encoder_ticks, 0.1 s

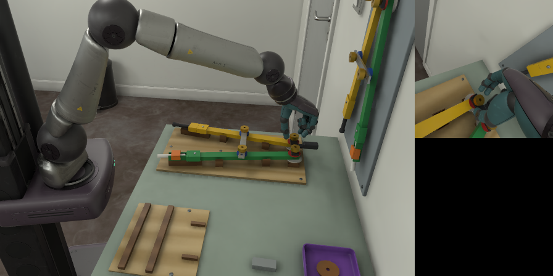R joints 20 32 24 82 -7 33 -13, 666 14 69, -1 -2 -100, 97 24 -2, 34, tips 15 22 124, 24 71 125, 7 71 125, -9 40 66, -21 39 59. Torso joints 492. Base. Camera 334 -785 593, 9 83 -54, 99 -12 -1
2270,2414,2326,2977,1972,2427,1905,34,15,22,124,24,71,125,7,71,125,-9,40,66,-21,39,59,492,0,0,2048

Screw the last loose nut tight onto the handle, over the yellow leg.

2432,2545,2548,2862,2032,2600,1477,35,14,21,124,24,71,125,7,72,125,-9,40,65,-21,39,59,492,0,0,2048
